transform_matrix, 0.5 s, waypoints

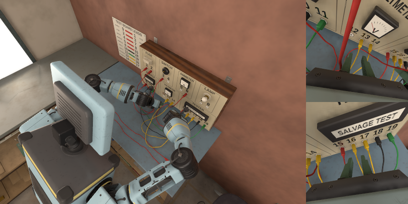R 680 -174 122, 67 -6 -74, -9 -100 0, 25. L 667 22 122, 67 -13 -73, 8 -97 25, 28. Base. Camera 113 -419 1099, 44 40 -81, 68 -74 0
right matrix: 0.741 -0.087 0.666 0.680 -0.064 -0.996 -0.059 -0.174 0.668 0.001 -0.744 0.122; gripper: 0.025
left matrix: 0.739 0.079 0.670 0.667 0.223 -0.966 -0.133 0.022 0.636 0.248 -0.731 0.122; gripper: 0.028
base: 0.000 0.000 0.000

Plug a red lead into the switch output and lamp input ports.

right matrix: 0.681 -0.396 0.616 0.615 -0.288 -0.918 -0.272 -0.176 0.673 0.007 -0.739 0.125; gripper: 0.028
left matrix: 0.664 0.358 0.656 0.556 0.393 -0.914 0.100 0.038 0.636 0.191 -0.748 0.122
